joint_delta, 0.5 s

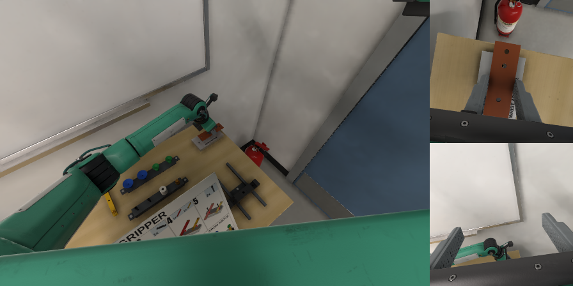R joints 58 65 -7 139 -101 72 36, 466 -249 650, 81 52 -26, 53 -85 -4, 110. L joints 50 8 -63 67 -131 68 -9, 677 -47 55, 20 -30 -93, -84 -54 0, 35. Torso joints 801. Base. Camera 127 -9 741, 57 -6 -82, -10 -99 0

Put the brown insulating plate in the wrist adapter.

R499500501500500499499500 L493518500527500505506489 B500500500
